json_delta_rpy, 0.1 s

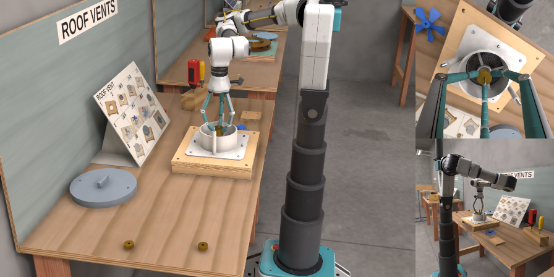R 330 23 120, 0 0 -100, -2 100 0, 31, tips 0 -23 198, 19 11 198, -18 10 198. Base. Camera 10 1594 850, 20 -88 -43, -97 -22 0

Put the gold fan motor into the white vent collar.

{"arm": {"position": {"x": 0.6, "y": -0.3, "z": -1.0}, "rotation": {"roll": 0.2, "pitch": 0.5, "yaw": 0.0}, "grip": 0.09}}
